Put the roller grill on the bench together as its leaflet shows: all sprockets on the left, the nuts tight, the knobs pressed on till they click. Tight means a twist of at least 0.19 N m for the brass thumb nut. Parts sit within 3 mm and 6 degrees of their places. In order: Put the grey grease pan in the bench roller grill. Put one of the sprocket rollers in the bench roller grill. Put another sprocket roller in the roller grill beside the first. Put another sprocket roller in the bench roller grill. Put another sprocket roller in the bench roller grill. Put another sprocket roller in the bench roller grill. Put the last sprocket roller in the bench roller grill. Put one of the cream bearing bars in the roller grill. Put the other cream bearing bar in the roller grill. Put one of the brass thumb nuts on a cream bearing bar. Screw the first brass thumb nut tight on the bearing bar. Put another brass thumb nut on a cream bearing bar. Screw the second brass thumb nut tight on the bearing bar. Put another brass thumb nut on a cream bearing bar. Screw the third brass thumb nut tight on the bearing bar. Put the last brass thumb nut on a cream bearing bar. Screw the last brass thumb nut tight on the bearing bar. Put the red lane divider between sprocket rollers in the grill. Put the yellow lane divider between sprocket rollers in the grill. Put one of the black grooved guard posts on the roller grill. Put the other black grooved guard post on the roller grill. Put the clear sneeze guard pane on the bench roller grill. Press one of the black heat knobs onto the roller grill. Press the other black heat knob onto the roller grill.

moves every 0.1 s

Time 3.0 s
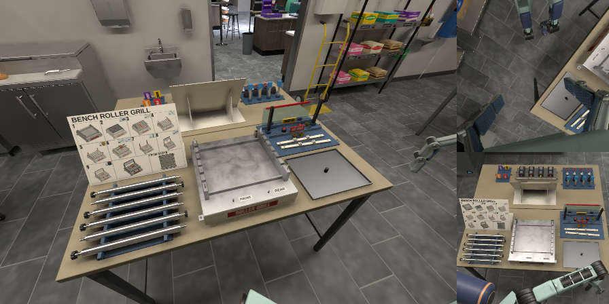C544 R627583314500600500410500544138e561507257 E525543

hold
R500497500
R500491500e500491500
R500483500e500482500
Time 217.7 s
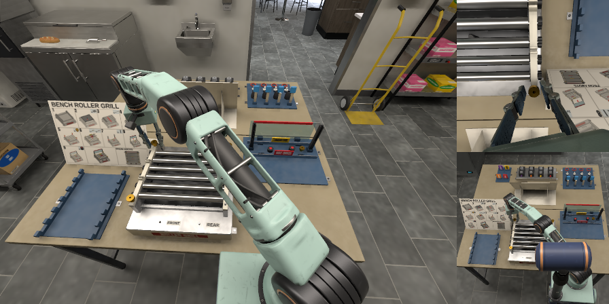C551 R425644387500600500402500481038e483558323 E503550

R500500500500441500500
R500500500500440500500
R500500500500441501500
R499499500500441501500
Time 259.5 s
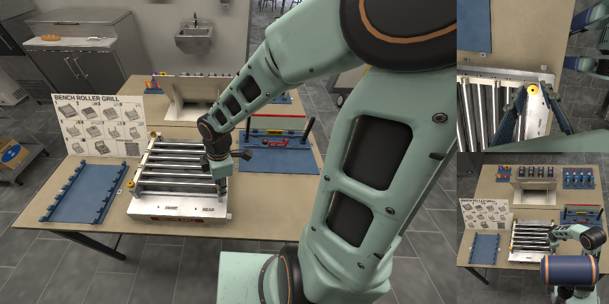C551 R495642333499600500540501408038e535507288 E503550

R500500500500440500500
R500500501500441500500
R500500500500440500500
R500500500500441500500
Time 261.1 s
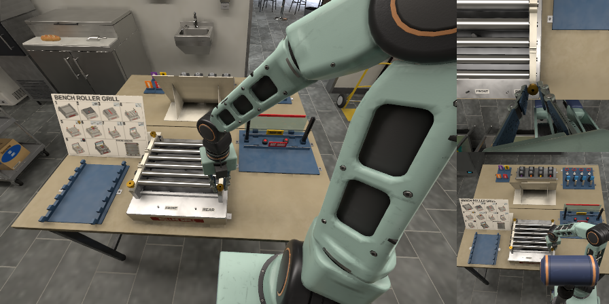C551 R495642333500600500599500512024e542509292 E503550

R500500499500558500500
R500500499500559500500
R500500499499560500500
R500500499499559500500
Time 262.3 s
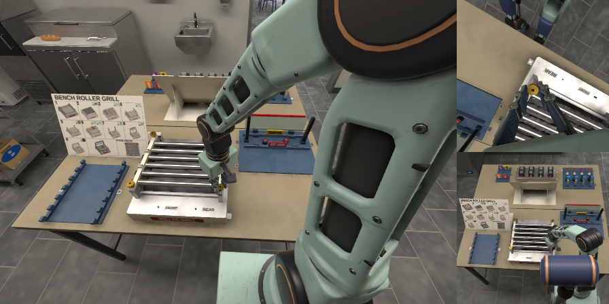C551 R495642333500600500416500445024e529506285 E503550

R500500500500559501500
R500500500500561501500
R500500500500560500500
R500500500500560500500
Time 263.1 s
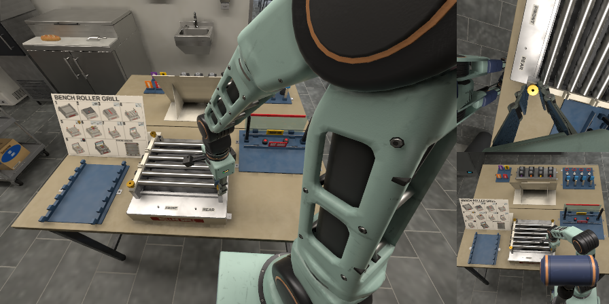C551 R495642333500600500465500594024e524506282 E503550

R500501499500560500500
R500501499500555500513
R500501499500535500500
hold
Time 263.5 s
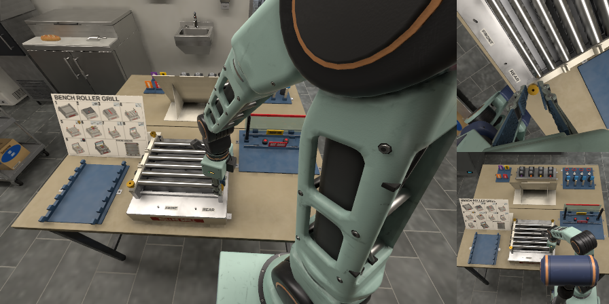C551 R495643333500600500538500593033e523506281 E503550

hold
R501499501500500501500
hold
R500500500
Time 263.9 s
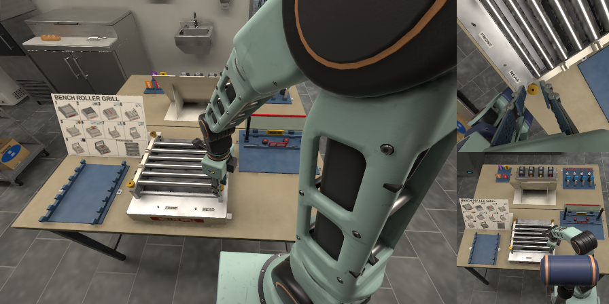C551 R495642333499600500539500592037e523506281 E503550

hold
hold
R500500500500475500500
R500500500500450500500
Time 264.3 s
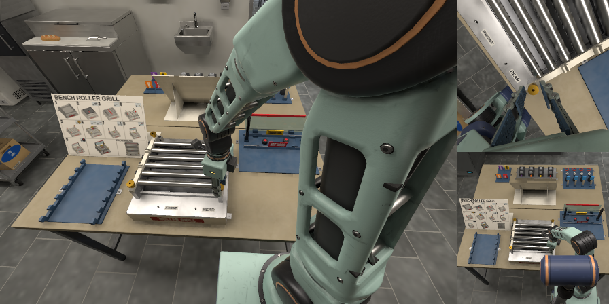C551 R495643333499600500525500597037e523506282 E503550

R500500500500441500500
R500500500500440500500
R500500500501441500500
R500500500501439500500
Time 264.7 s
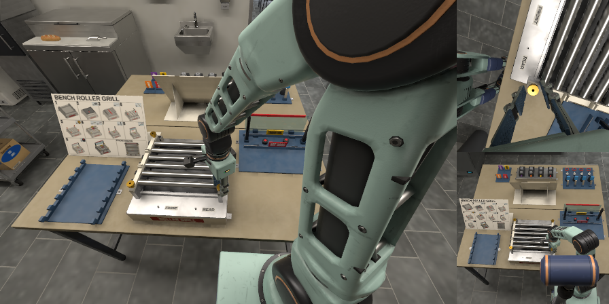C551 R495643333499600500441500580037e525506283 E503550

R500500500500440500500
R500500500500440500500
R500500500500441500500
R500500500500440500500
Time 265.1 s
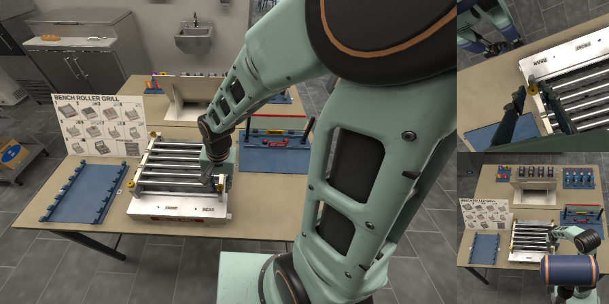C551 R495643333499600500400499503037e527506284 E503550

R500500500500441500500e508501505
R500500501500439500500
R500500500500440500500
R500500500500440500500
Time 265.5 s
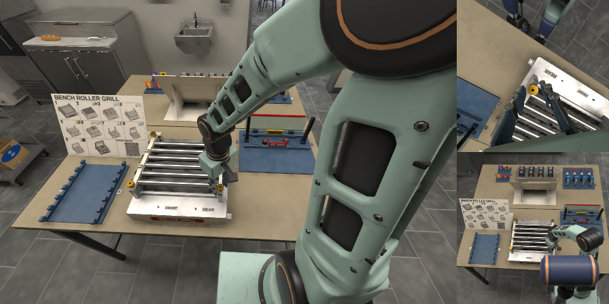C551 R495643333499600500434500425037e530507286 E503550

R500500500500440500500
R500500500500441500500
R500500500501440500500
R500500500501440500500
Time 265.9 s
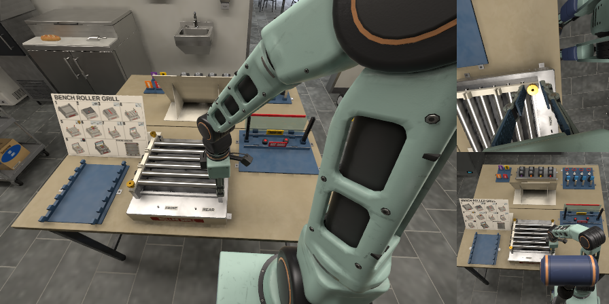C551 R495643333500600500506500400037e533507287 E503550

R500500500500439500500
R500500500500441500500
R500500500500440500500
R500500500500440500500e515504509
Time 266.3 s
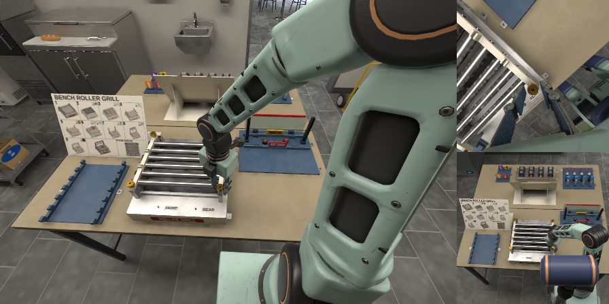C551 R495643333500600500588500453037e537508290 E503550

R500500501500440500500
R500500501500445500500
R500499500501466500500
R500500500500487500500
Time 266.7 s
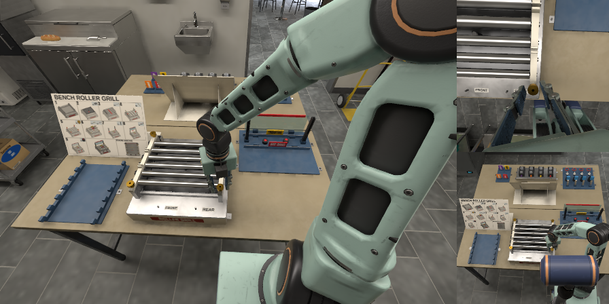C551 R495642333500600500597500525037e543510293 E503550

R500500499500498500500
R500500500
R500500500500501500480
hold
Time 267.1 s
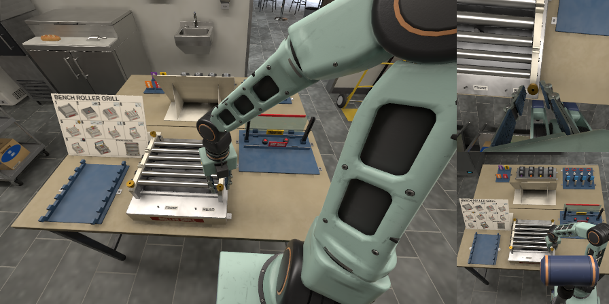C551 R495642333500600500596500527036e543510294 E503550

hold
hold
R500500500500504500500
R500500500500525500500
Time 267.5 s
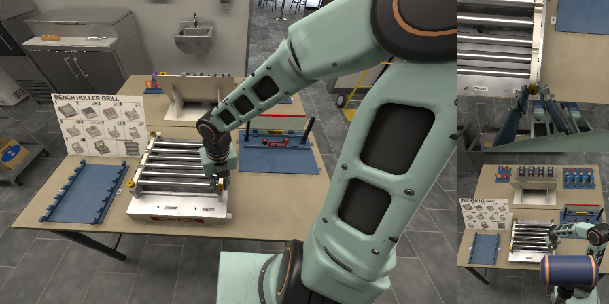C551 R495642333500600500597500525024e543510293 E503550

R500500500500547500500
R500500500500558500490
R500500500500559500500
R500500500500559500500
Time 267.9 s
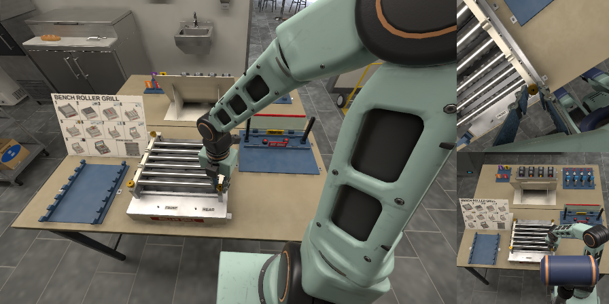C551 R495642333500600500586500450024e538508290 E503550

R500500500500561500500
R500500500500561500500
R500500500500559500500
R500500500500560500500
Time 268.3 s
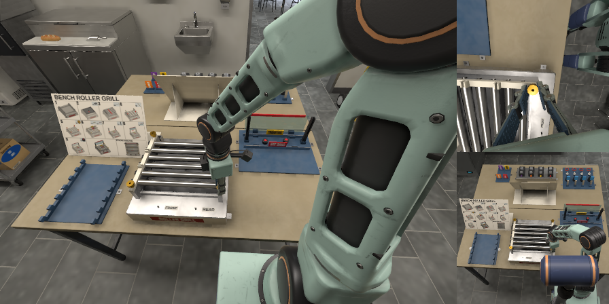C551 R495642333500600500513500401024e533507287 E503550

R500500500500560500500
R500500500500559500500
R500500500500560500500
R500500500500559500500
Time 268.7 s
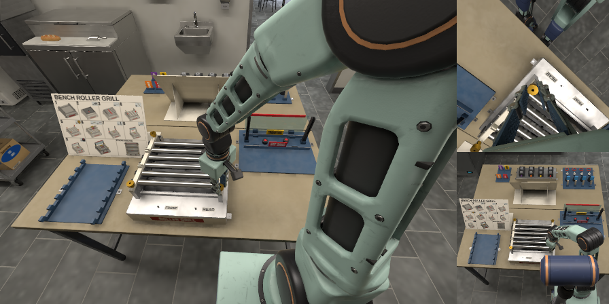C551 R495642333500600500432500427024e530507285 E503550

R500500500500561500500
R500500500500559500500
R500500500500561501500
R500500500500561501500
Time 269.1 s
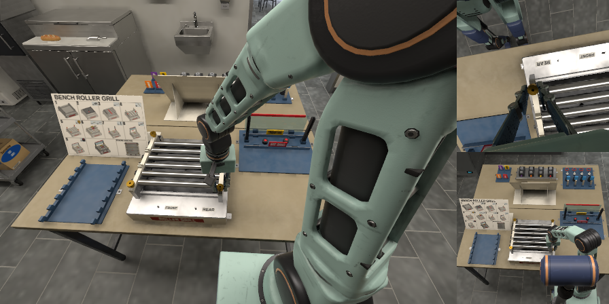C551 R495642333500600500400500509024e528506284 E503550

R500500500500560500500
R500500500499560500500
R500500500500560500500
R500501499500559500500
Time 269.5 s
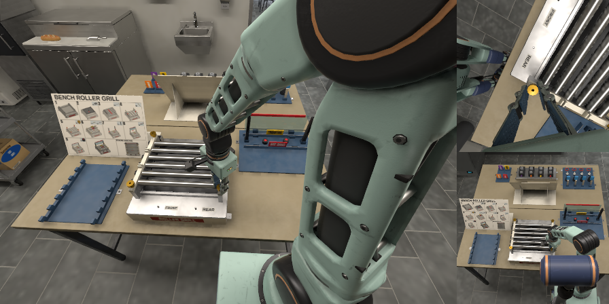C551 R495642333499600500435500576024e525506283 E503550

R500501499500560500500
R500501499500559500500
R500501499500556500514
R500500499500534500500
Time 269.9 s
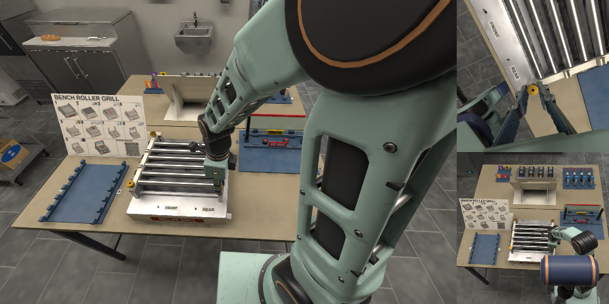C551 R495643333500600500528500596027e523506281 E503550

R500500500500513500500
hold
hold
hold
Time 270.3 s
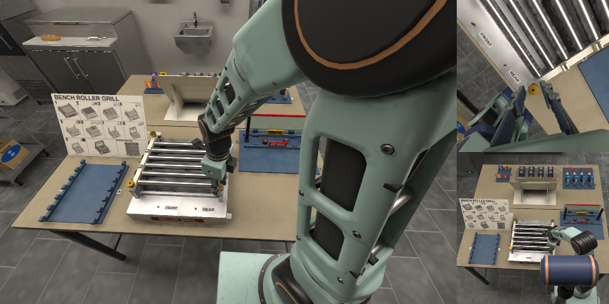C551 R495643333500600500539500592038e523506281 E503550

R500500500500475500500
R500500500500450500500
R500500500500441500500
R500500500500440500500
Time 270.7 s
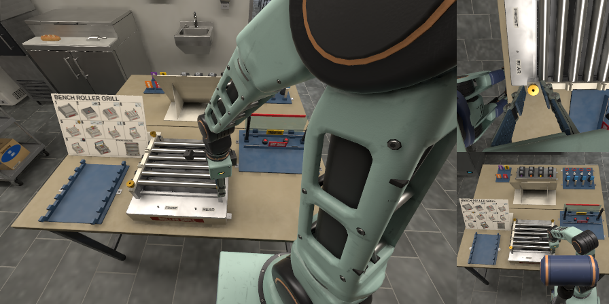C551 R495643333500600500481500598038e524506282 E503550

R500500500500440500500
R500500500500440500500
R500500500500440500500
R500500500500440500500
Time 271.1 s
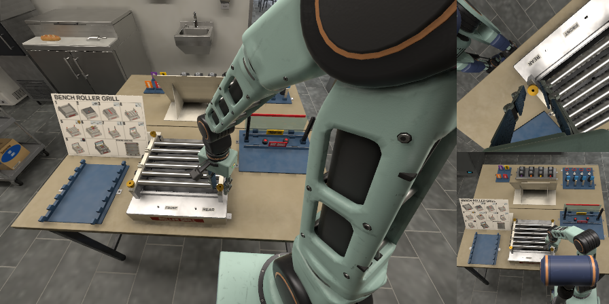C551 R495643333500600500407500537038e526506283 E503550

R500500500500441500500
R500500500500439500500
R500500500500439500500
R500500501500440500500
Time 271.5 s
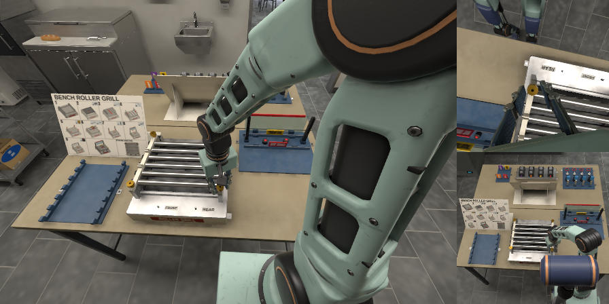C551 R495643333500600500413500450038e528506284 E503550

R500500500500440500500
R500500500500440500500e509500506
R500500500500441500500
R501500501500441500500
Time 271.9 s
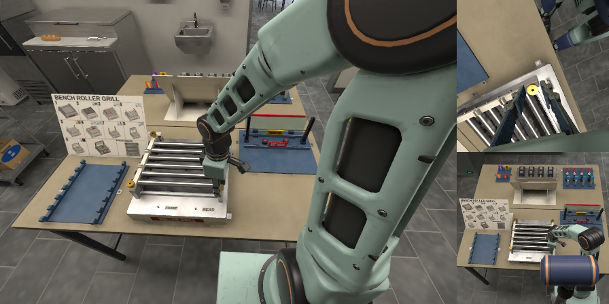C551 R495643333500600500485500401038e532507287 E503550

R500500500500441500500
R500500500500441500500
R500500500501439500500
R500500500501441500500
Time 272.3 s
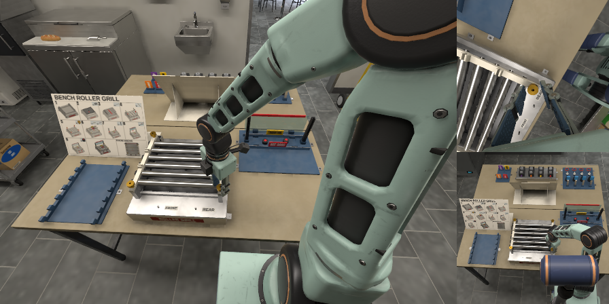C551 R495643333500600501568501427038e535507289 E503550

R500500500500441500500
R500500500500440500500
R500500500500441500500
R500500500500445500500
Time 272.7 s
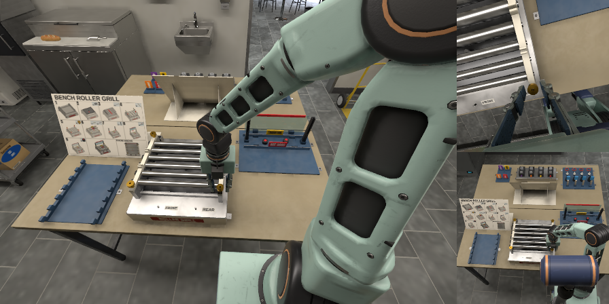C551 R495643333500600500600500507038e540509292 E503550

R500500501500466500500
R500500500500488500500
hold
R500500500500500500500
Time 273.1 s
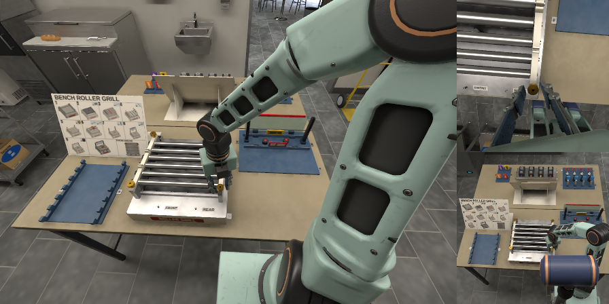C551 R495643333500600500596500527038e543510294 E503550

R500500500
R500500500500500500477
hold
hold
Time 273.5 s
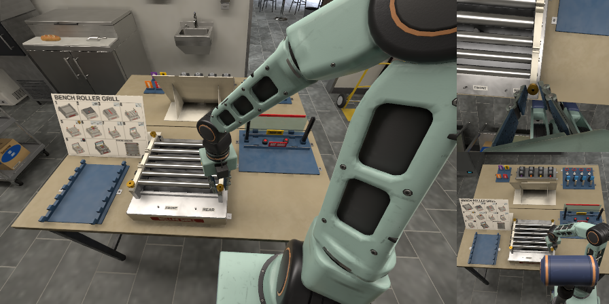C551 R495643333500600500596500527024e543510293 E503550

hold
hold
hold
R500500500500504500500
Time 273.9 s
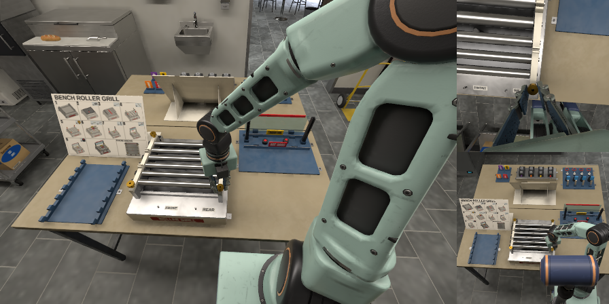C551 R495643333500600500596500527023e543510293 E503550

R500500500500523500500
R500500500500544500500
R500500500500554500500
R500500500500554500500
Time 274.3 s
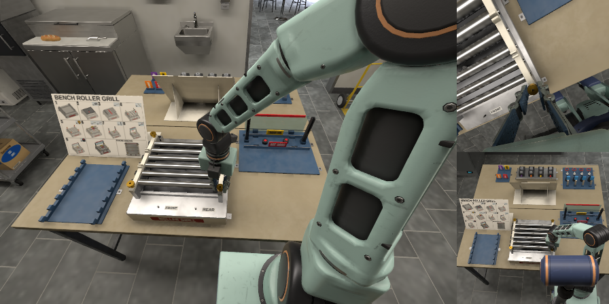C551 R495643333500600500593500464023e539508291 E503550

R500500500500555500500
R500500500500556500500
R500500500500555500500
R500500500500555500500
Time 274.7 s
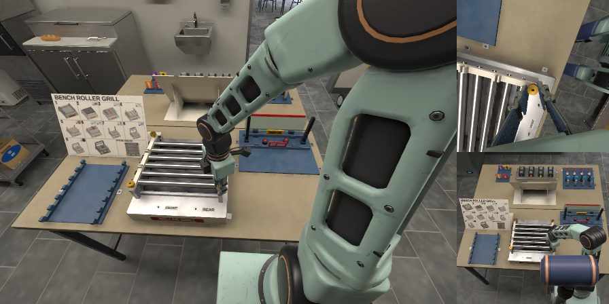C551 R495643333500600500536500407023e534507288 E503550

R500500500500555500500
R500500500500555500500
R500500500500554500500
R500500500500555500500
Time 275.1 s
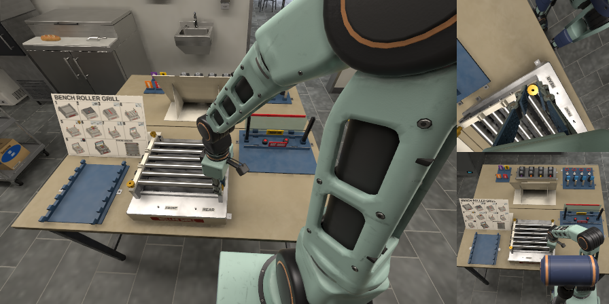C551 R495643333500600500456500410023e531507286 E503550

R500500500500556500500
R500500500500555501500
R500500500500555501500
R500500500500555500500
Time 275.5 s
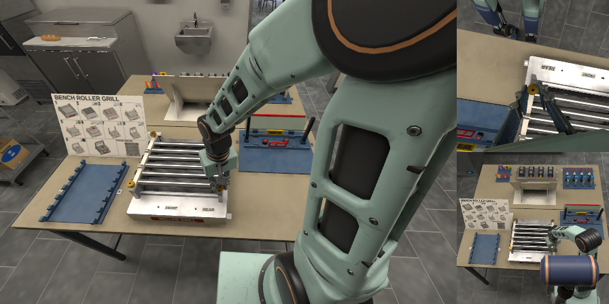C551 R495643333500600500404500472023e528506285 E503550

R500500500499555500500
R500500500499555500500
R500500499500549500500
R500500499500542500500
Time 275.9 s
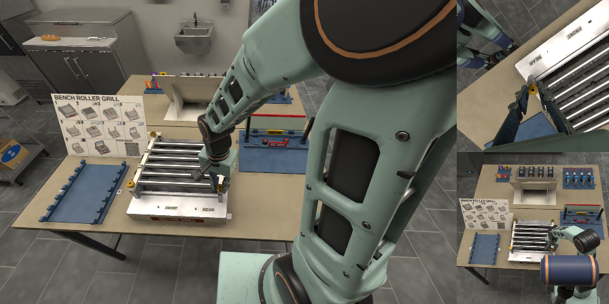C551 R495643333500600500411500546023e526506284 E503550

R500500499500533500500
R500500499500528500500
R500500499500525500500
R500500499500524500500
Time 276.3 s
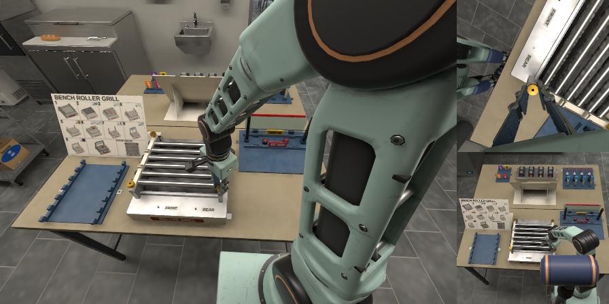C551 R495643333500600500438500579023e525506283 E503550

R500500499500524500500
R500500499500524500500
R500500499500524500500
R500500499500523500500
